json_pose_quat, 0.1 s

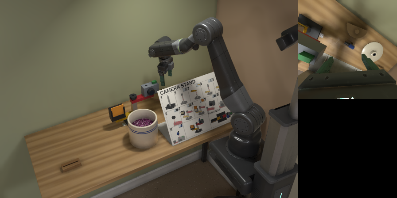R 600 149 195, 1 -6 -100, 65 -76 6, 90. Base. Camera -786 801 1191, 75 -29 -60, -39 -92 -5
{"arm": {"position": [0.600, 0.149, 0.195], "rotation": [0.032, 0.939, 0.344, -0.004], "gripper": 0.090}, "base": [0.000, 0.000, 0.000]}

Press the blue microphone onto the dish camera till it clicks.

{"arm": {"position": [0.609, 0.145, 0.174], "rotation": [0.022, 0.963, 0.269, -0.015]}}
